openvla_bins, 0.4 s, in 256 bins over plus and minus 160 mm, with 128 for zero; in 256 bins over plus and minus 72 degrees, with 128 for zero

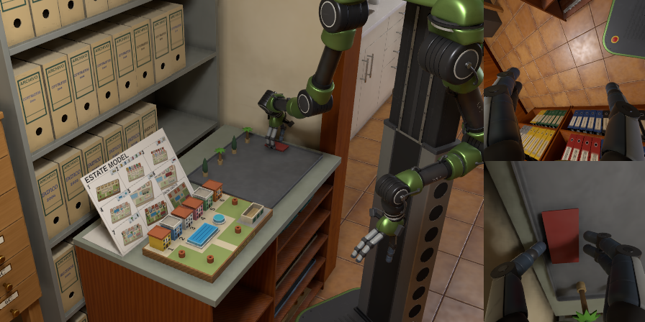R 152 -84 2602, 0 86 52, -56 43 -71, 57, tips 0 -38 145, 12 37 146, -12 37 146. L 398 290 1782, -38 88 28, 79 15 60, 126, tips 0 75 145, 12 -74 147, -12 -74 147. Base. Camera 2095, 0 -85 -52

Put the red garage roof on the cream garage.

125 131 126 128 129 128 116 128 128 128 128 128 128 128 128 128 128 128 128 128 128 128 255 128 128 128 128 128 128 128 128 128 128 128 128
